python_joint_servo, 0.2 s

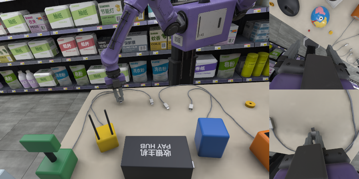R joints 150 30 -64 106 55 -44 -88, 263 -643 28, 20 -1 -98, -5 -100 0, 15. L joints 137 -8 33 44 22 -117 68, 574 34 324, 0 0 -100, 0 -100 0, 94. Torso joints 739. Base. Camera 859 -721 478, -80 22 -57, 34 93 -12
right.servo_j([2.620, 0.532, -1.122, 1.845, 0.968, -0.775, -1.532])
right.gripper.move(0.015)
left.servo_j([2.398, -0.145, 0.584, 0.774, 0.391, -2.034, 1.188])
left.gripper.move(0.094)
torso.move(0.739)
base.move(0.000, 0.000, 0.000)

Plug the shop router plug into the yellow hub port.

right.servo_j([2.568, 0.405, -1.043, 1.860, 1.002, -0.809, -1.368])
right.gripper.move(0.000)
left.servo_j([2.396, -0.146, 0.584, 0.769, 0.392, -2.038, 1.189])
